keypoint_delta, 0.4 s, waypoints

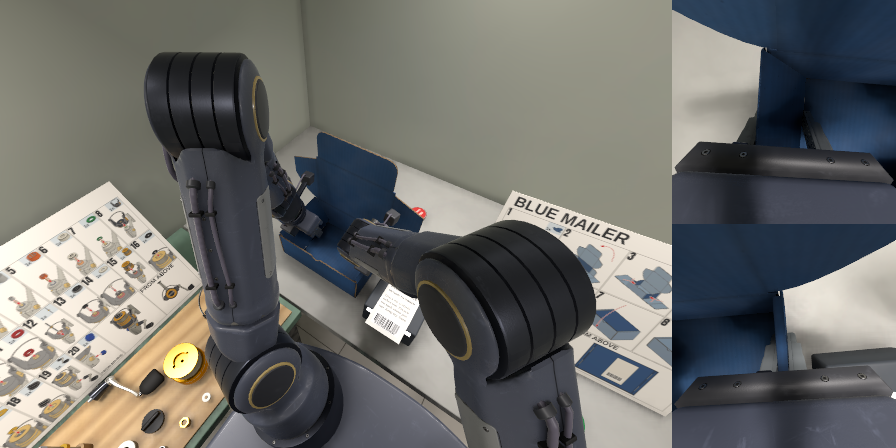R 102 632 375, 25 90 36, 82 0 -57, 9. L -71 632 479, 23 91 33, 81 0 -58, 49. Base. Head 33 52. Camera 666, 0 79 61, 100 0 0

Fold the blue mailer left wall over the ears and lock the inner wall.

R501502500504502492490502502 L487500511476498524527498486 B500500500
